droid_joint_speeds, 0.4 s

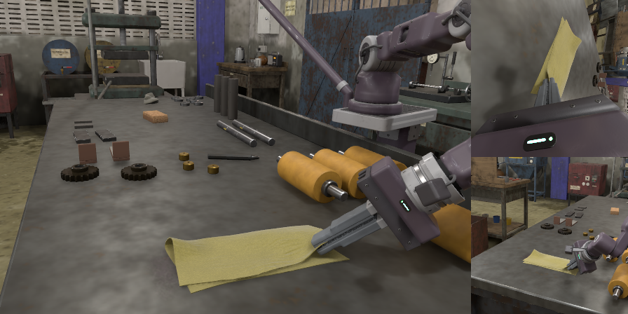R joints -57 75 -12 70 -38 62 47, 563 216 23, 38 -65 -66, 34 -56 76, 2. Camera 986 524 301, -61 -74 -29, -78 63 2

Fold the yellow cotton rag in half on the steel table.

[0.07, -0.08, 0.07, 0.09, -0.11, 0.00, 0.04, 0.74]
